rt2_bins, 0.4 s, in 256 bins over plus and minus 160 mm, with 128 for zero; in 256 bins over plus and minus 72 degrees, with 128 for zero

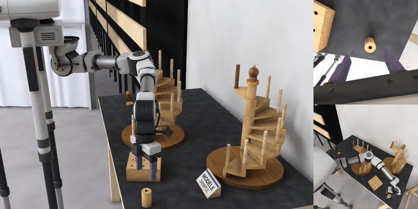R 478 -556 126, 0 1 -100, 39 -92 -1, 70. Base. Camera 281 -1510 746, 22 91 -36, 97 -24 0

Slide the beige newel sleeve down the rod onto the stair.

0 126 123 105 128 128 128 93 128 128 128
